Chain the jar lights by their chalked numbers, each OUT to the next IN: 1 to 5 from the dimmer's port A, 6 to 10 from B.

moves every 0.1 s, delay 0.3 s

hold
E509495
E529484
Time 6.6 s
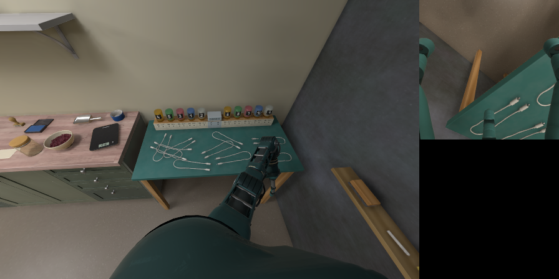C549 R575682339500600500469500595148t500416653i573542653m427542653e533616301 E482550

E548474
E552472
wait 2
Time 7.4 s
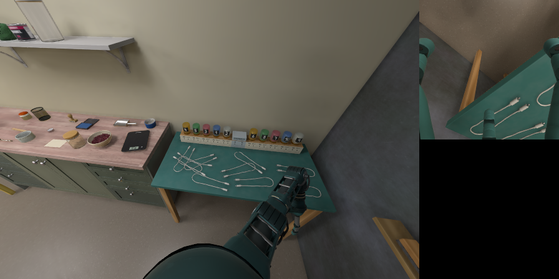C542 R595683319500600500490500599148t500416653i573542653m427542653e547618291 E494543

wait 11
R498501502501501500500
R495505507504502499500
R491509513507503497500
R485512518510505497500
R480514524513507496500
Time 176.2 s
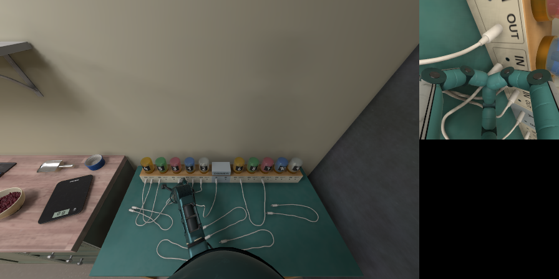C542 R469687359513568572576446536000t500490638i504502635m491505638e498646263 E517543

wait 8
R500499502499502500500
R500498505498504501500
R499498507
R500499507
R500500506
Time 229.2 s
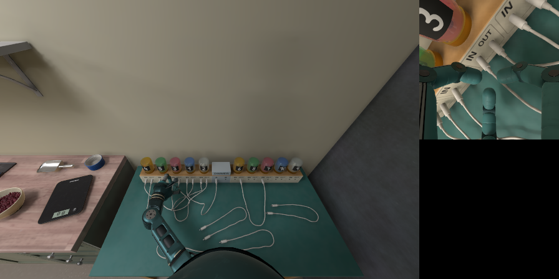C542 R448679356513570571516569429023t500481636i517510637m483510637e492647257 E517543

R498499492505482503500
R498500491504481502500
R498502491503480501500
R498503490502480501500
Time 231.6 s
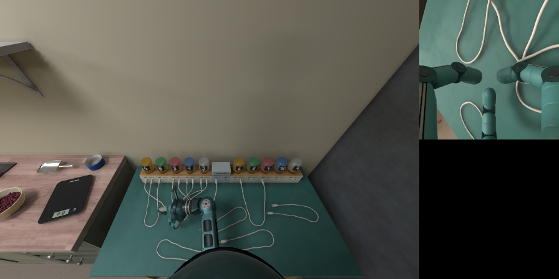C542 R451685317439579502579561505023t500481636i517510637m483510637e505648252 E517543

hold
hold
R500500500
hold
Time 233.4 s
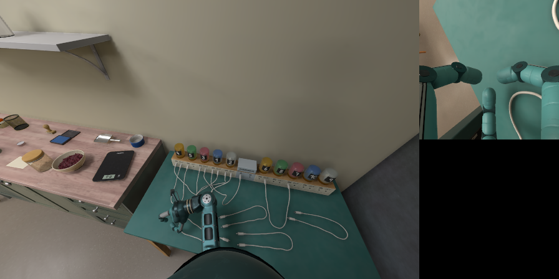C542 R453685313442581490580559514023t500481636i517510637m483510637e505648255 E517543

R500499499 B461497583
B460497586
B460497586
B460497586
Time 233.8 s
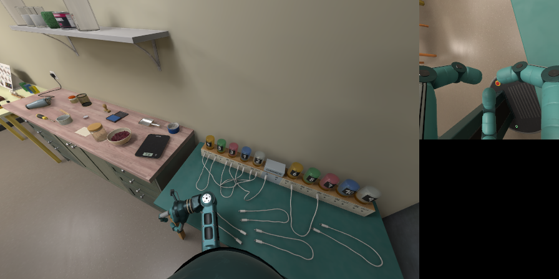C542 R453685313442581490580559514023t500481636i517510637m483510637e503648253 E517543

B460497584
R501500500 B461497583
B463497579
B465497575
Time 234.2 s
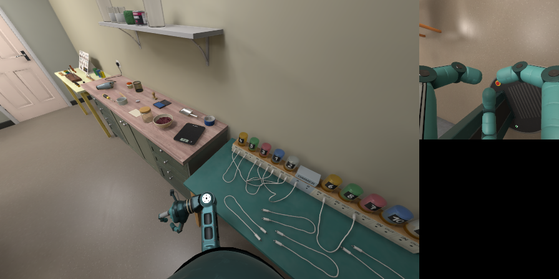C542 R453685312442581490580559514023t500481636i517510637m483510637e503648253 E517543

B467497569
B470498564
B473498557
B476498551
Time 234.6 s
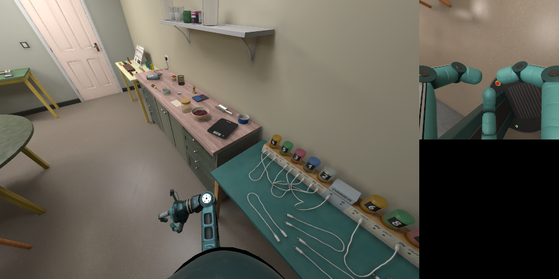C542 R453685313442581490580559514023t500481636i517510637m483510637e504648254 E517543

R501500501 B479498545
B483499536
R501500501 B486499528
B490499520
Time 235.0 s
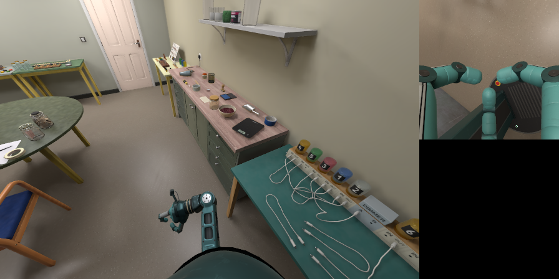C542 R453685313442581490580559514023t500481636i517510637m483510637e504648254 E517543

B495499513
R501500501500501500500 B498499504
B496499495
B491499484
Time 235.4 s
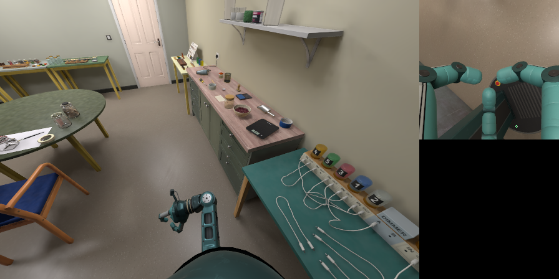C542 R453685313442581490580559514023t500481636i517510637m483510637e505648255 E517543

B485499472
R500499498 B480500460
B475500449
R501500499 B471501439
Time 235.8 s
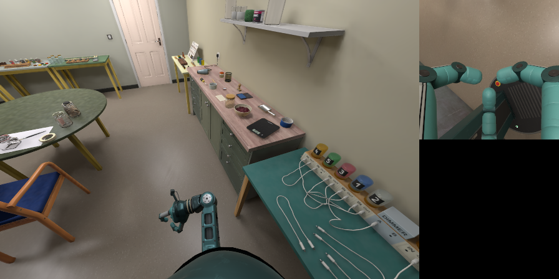C543 R453685312442581490580559513023t500481636i517510637m483510637e504648253 E517543

R501500500 B467502431
B463502423
B459503418
B457504413
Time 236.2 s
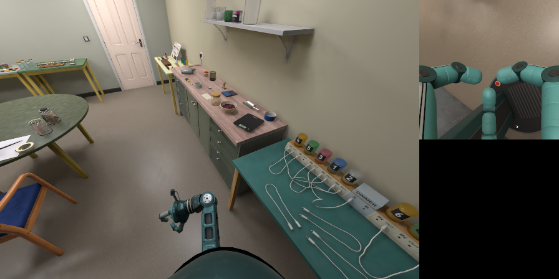C542 R454685313442581490580559513023t500481636i517510637m483510637e505648253 E517543

B456504410
R500500500 B455504411
B454505411
B455505411
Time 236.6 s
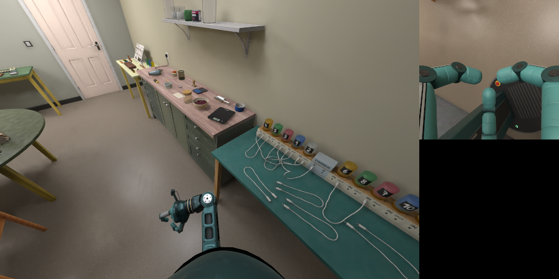C542 R454685313442581490580559513023t500481636i517510637m483510637e505648253 E517543

B456505415
B458504421
B459504426
B463504432
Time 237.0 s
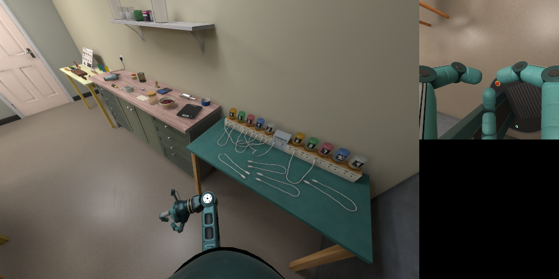C542 R454685313442581490580559513023t500481636i517510637m483510637e505648253 E517543

B466503439
R499500500 B471503449
B476502457
B481502466
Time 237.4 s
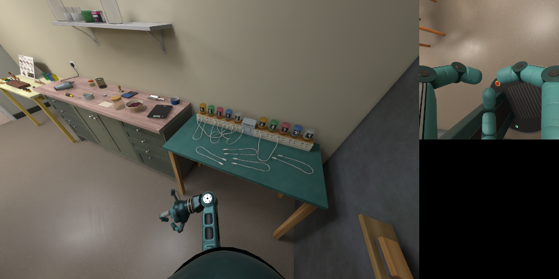C542 R454685313442581491580559513023t500481636i517510637m483510637e505648254 E517543

B486502476
R499501501 B491502485
B497501494
B504501497
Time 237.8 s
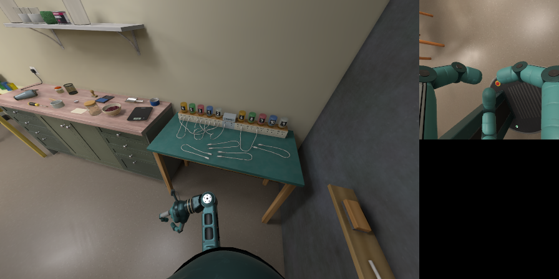C542 R454685313442581491580559513023t500481636i517510637m483510637e505648254 E517543

B513501495
B522501491
B531501486
B538500482
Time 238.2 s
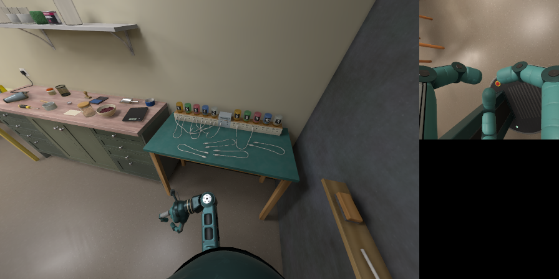C542 R454685313442581491580559513023t500481636i517510637m483510637e505648256 E517543

B546500479
B552500479
B558499478
B563498475
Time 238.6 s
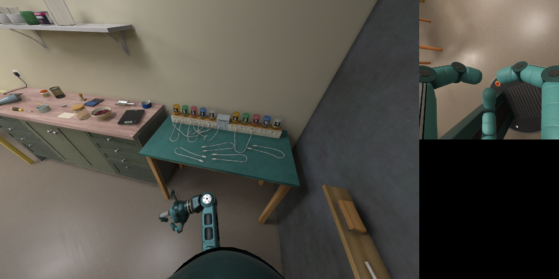C542 R454685313442581491580559513023t500481636i517510637m483510637e506648257 E517543

B568498475
R501500501 B571498477
B573498477
B574497476
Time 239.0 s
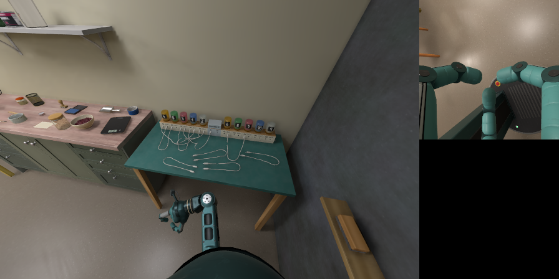C542 R454685313442581491580559513023t500481636i517510637m483510637e506648259 E517543

B573497477
B572497480
B571497482
B568498483
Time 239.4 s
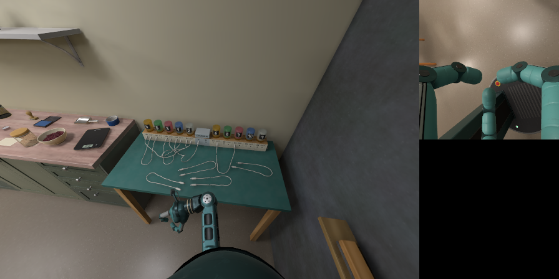C542 R454685313442581490580559513023t500481636i517510637m483510637e506648258 E517543

B563498485
B558498487
B552498488
B545499491
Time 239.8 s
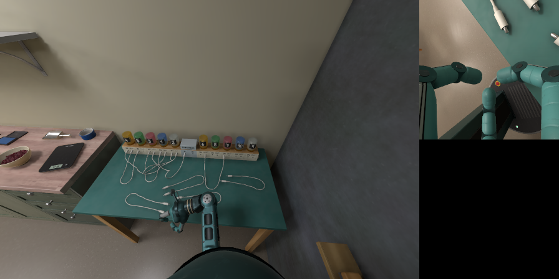C542 R453685313442581490580559513023t500481636i517510637m483510637e506648257 E517543

B538499493
B530499494
B522499495
B513499498
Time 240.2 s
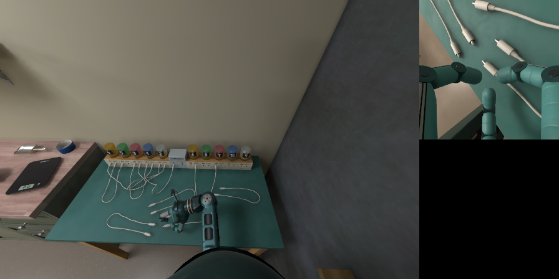C542 R453685312442581490580559513023t500481636i517510637m483510637e505648256 E517543

hold
hold
hold
hold
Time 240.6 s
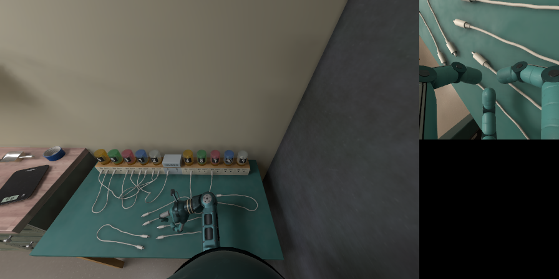C543 R453685312442581490580559513023t500481636i517510637m483510637e504648254 E517543

hold
R490507498t500501500i499499500m501499500 B500500500
R479512494500499500500t500502499i497498498m503498498
R477515492500498500500t500507496i491495494m509495494
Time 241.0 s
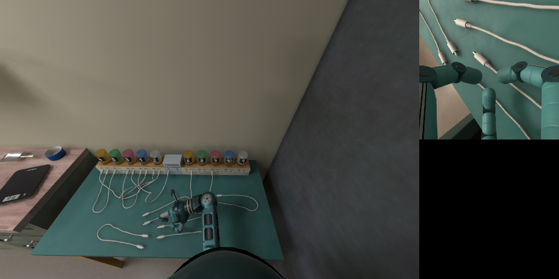C542 R454685313442581491580559513023t500481636i517510637m483510637e505648255 E517543

R482515494t500501500i498499499m502499499
R490513497500499500500t500505498i493496496m507496496
R496511499t500498502i503501503m497501503
R499509500
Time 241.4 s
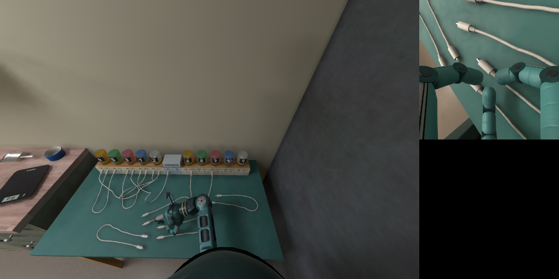C542 R446690311442581489580559514012t500485634i512507634m488507634e504648254 E517543

R500509500
hold
Rt500503501i499499501m501499501
Rt500505500i497498501m503498501
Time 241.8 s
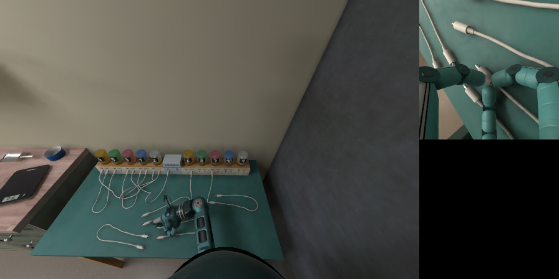C542 R444695310442581489580559515014t500484636i513507635m487507636e503648255 E517543

R500504500t500505500
Rt500505500i496498501m504498501
Rt500504500i501500500m499500500
Rt500502498i495497496m504497496
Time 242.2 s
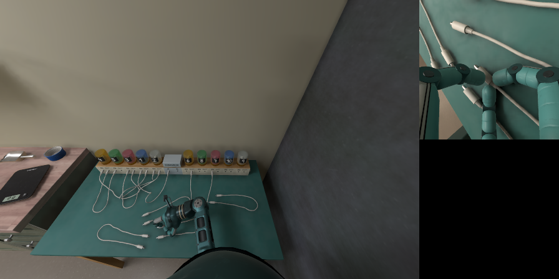C542 R444695310443581489580558515008t500488636i511506636m489506636e503648255 E517543

hold
R500499499
R500494499i494497496m505497497
R499487499t500501500i494497495m506497496
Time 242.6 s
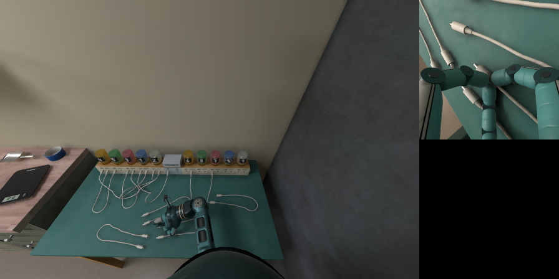C542 R444695311442581490580559515006t500491635i511506637m489506636e503648255 E517543

R500482499i494497495m506497496
R500478499t500503498i493496495m507496495
R501477500t500504498
R500484500i492495494m508495494
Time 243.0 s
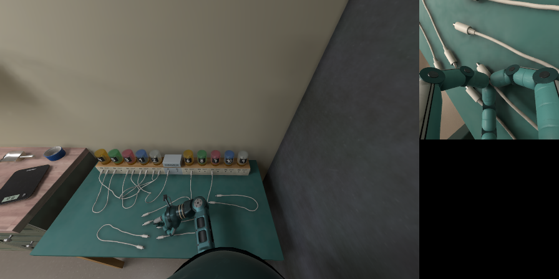C542 R444691310443581489580558515005t500491635i510506636m490506636e504648254 E517543

Rt500503499i491495494m509495494
Rt500503499i490495493m510494493
Rt500504498i490494492
Ri489493491m511493491
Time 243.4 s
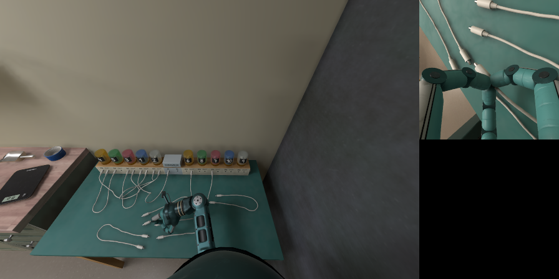C542 R444684310443581489580558515002t500493633i509505636m491505636e503648254 E517543

R500500501t500505497i488493490m512493490
R501500503501503501500i487493490m513493490
R501500507502506501500t500506497i487492489m513492489
R502501510503509502500i486492488m514492488
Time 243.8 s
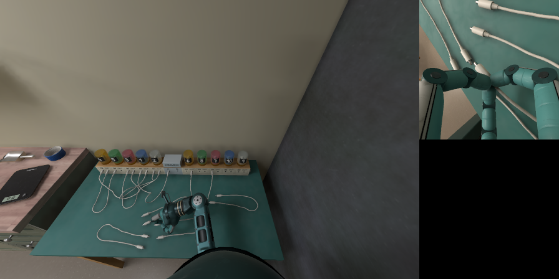C542 R444684310442581489580559515002t500494633i509505636m491505636e503648254 E517543

R502501514503512503500
R502501517504515503500t500507496i484491487m515491487
R503500519505518503500t500507495i484491486m516491486
R504500520505519503500t500508495i483490485m517490485
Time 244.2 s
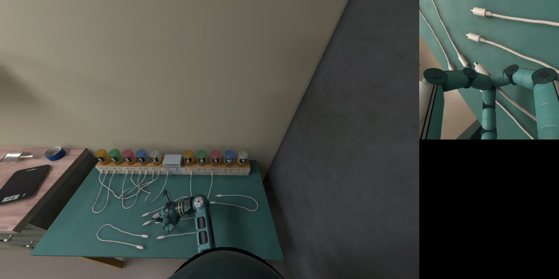C542 R445684313440580497579560509001t500494633i509505637m491505637e504648251 E517543

R505499521505519504500
R505499521505518504500t500509494i482490484m518490484
R505499520505519503500i481489483m519489483
R505498520505519503500t500510493i480489482m519489482
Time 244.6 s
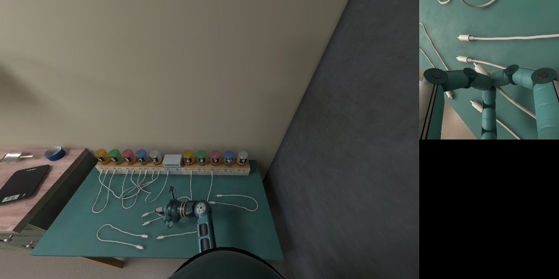C542 R446684322438577517577564493001t500495633i509505637m491505637e505649245 E517543

R506497520505519503500i480488481m520488481
R507497521505519503500t500511492i479488480m521488480
R508497521505519503500
R508497521504519503500t500512491i478487478m522487478
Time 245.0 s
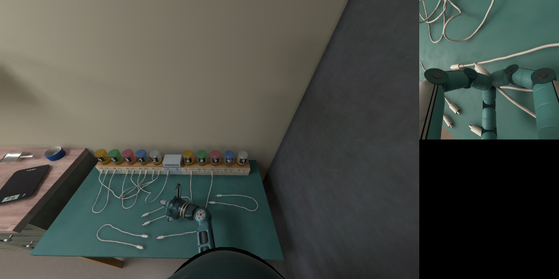C542 R448683331442572539570568477001t500495633i509505637m491505637e506648240 E517543

R509496521504519502500
R509496521504519502500t500513490i477487476m523487476
R509495522503519502500
R509495522503519501500t500513489i476486475m524486475
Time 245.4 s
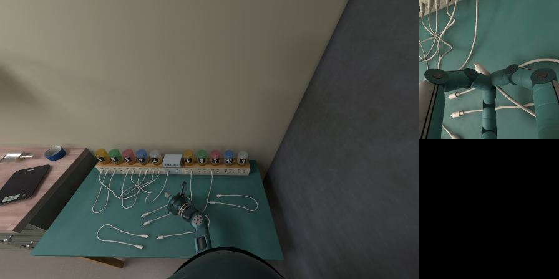C542 R452682341452567557559573464000t500495633i509505638m491505637e507648238 E517543

R509495523502520501500
R509497523501520501500t500514488i475486473m525486473
R509496524501520500500
R509499523500519499500t500515488i474485472m526485472
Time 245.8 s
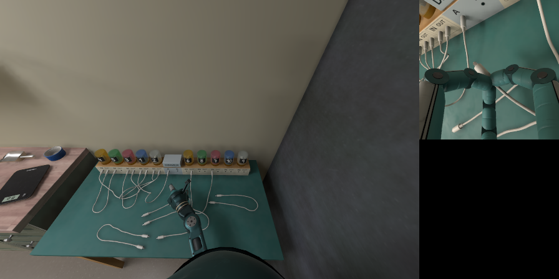C542 R456680350469563571546575453000t500495633i509505638m491505637e507648241 E517543

R509502524498519499500
R508506525497519499500t500516487i473485470m527485470
R507509525496519498500
R506512522495516497500t500516486i472484468m527484468
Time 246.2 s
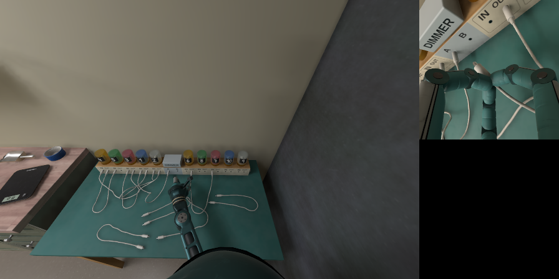C542 R461679360489563577531576442000t500496633i509505638m491505638e503648249 E517543

R505513519495513498500
R503512514496509498500
R502508509497506499500
R501505504498503499500
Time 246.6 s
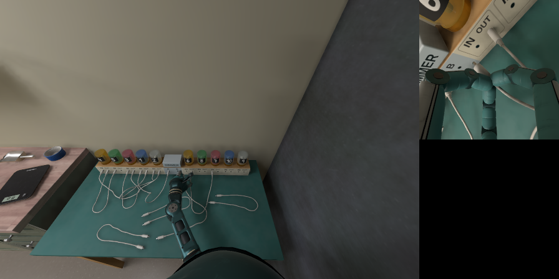C542 R465684371511568572516571431000t500496633i509505638m491505638e495646261 E517543

hold
hold
hold
hold
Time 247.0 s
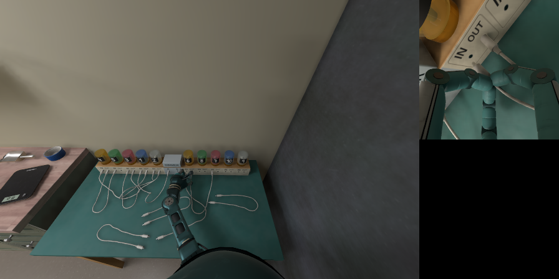C542 R465687373517570570513568428000t500496633i509505638m491505638e492645265 E517543

Rm528484469
hold
hold
hold
Rt500516486
